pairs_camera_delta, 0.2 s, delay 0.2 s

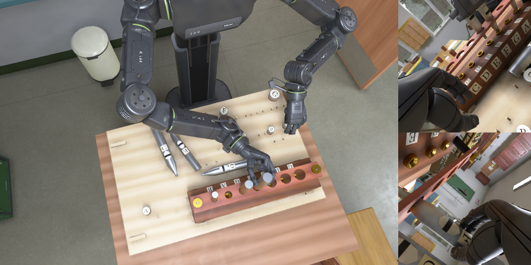R 192 151 909, 9 94 -32, 100 -9 0, 22, tips 12 22 105, 20 56 106, 5 57 105, -9 36 47, -18 35 43. L 311 -22 1053, 4 48 88, -4 -88 48, 24, tips 12 -21 105, 20 -58 106, 5 -57 105, -8 -33 55, -18 -32 50. Base. Camera 1133, -1 -33 -94

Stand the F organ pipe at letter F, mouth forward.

R: position x=+0 y=+9 z=+25 grip=-15 thumb thumb_x=+1 thumb_y=+18 thumb_z=-5 index index_x=-2 index_y=-10 index_z=-3 middle middle_x=+0 middle_y=-9 middle_z=-4 ring ring_x=+0 ring_y=-1 ring_z=+1 little little_x=+0 little_y=+0 little_z=+0 | L: position x=+0 y=+0 z=+0 rotation rx=+0.1 ry=+0.0 rz=+0.0 grip=-1 thumb thumb_x=+0 thumb_y=+0 thumb_z=+0 index index_x=+0 index_y=+0 index_z=+0 middle middle_x=+0 middle_y=+1 middle_z=+0 ring ring_x=+0 ring_y=+0 ring_z=+0 little little_x=+0 little_y=+0 little_z=+0 | base forward=+0 left=+0 turn_left=+0.0
